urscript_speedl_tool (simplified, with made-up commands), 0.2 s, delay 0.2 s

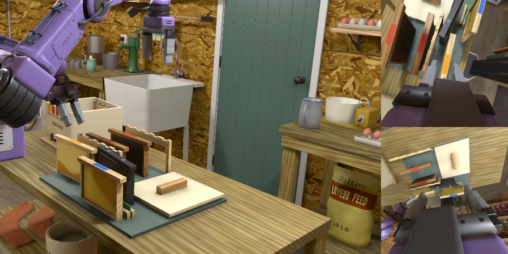R -92 162 1376, 0 100 0, 67 0 -75, 94. L -365 395 1443, 43 84 -33, -61 0 -79, 39. Base. Camera 1464, 1 26 96, 100 -5 0

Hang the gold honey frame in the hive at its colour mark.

right: speedl(in_tool([0.000, 0.000, 0.000, 0.00, 0.00, 0.00]), a=5)
right: rq_move(0)
left: speedl(in_tool([-0.004, 0.005, 0.023, -0.01, 0.00, 0.02]), a=5)
left: rq_move(149)
set_base([0.000, 0.000, 0.00])
